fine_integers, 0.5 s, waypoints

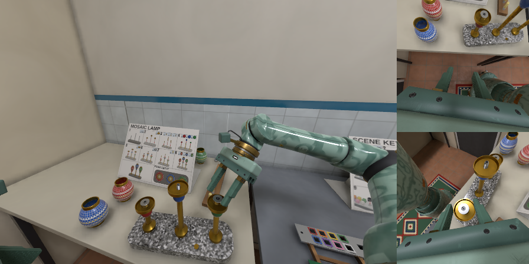R 396 -262 200, 4 65 -76, 100 -6 1, 48. L 483 97 180, 23 -45 -86, -89 -46 0, 45. Base. Head -36 20. Camera 202 -55 480, 76 -55 -34, -59 -81 0
39581,-26229,20000,-18655,-17671,-7024,4778,48326,9717,18015,23875,-14505,6435,4495,0,0,0,-6278,3501

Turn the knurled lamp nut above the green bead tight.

40227,-26122,19718,-16291,-24117,-2239,4778,48351,9741,18001,23869,-14501,6432,4495,0,3,2,-6261,3507
